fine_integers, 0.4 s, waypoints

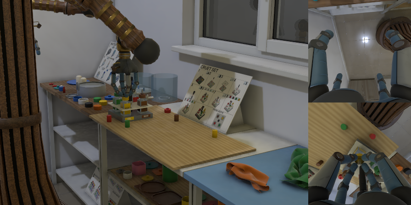R 453 -7 154, 0 0 -100, 18 98 0, 25, tips 0 -22 179, 22 0 179, 0 22 179, -23 0 179. L 111 655 309, 0 0 -100, 66 -75 0, 195, tips 0 110 179, 110 0 179, 0 -110 179, -110 0 179. Base. Camera -548 -2062 698, 48 84 -25, 87 -49 0
45279,-666,15441,2815,31284,-40,2459,0,-2201,17903,2187,32,17871,-5,2217,17893,-2252,0,17931,11077,65497,30931,-29368,-11040,1,19540,0,10971,17885,10970,3,17886,-3,-10982,17879,-10981,0,17880,0,0,0

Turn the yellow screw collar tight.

45345,-730,15076,-4515,31069,-79,2440,0,-2176,17828,2211,18,17889,21,2144,17920,-2232,33,17871,11071,65428,30977,-29434,-10874,-7,19540,0,10971,17885,10970,3,17886,-4,-10982,17879,-10981,-1,17880,11,-14,-10
